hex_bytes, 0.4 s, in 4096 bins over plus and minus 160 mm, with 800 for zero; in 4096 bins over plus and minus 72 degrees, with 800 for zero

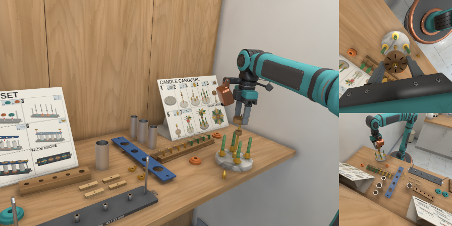R 309 322 961, 0 100 0, 17 0 -98, 58. Camera 517, 3 32 95, 100 -8 0

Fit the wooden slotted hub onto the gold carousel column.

8057FF8047FD8028005D9
